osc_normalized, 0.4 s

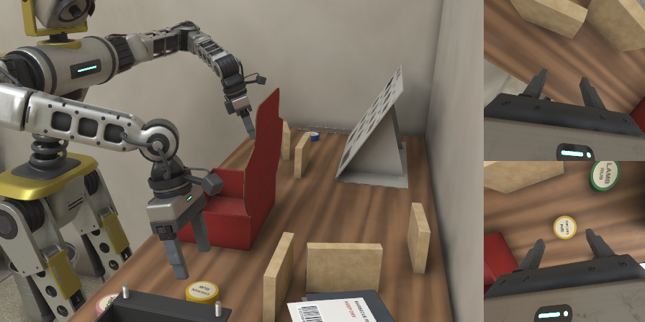R 551 -354 80, 24 1 -97, 1 -100 0, 80. L 420 346 91, 33 12 -94, 44 -90 3, 64. Base. Camera 869 -1007 515, -31 89 -34, 94 33 0

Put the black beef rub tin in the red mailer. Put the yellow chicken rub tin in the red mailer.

[0.000, 0.000, 0.000, 0.000, 0.000, 0.000, -0.45, -0.107, 0.563, -0.049, -0.018, 0.061, 0.185, -0.28, 0.000, 0.000, 0.000]
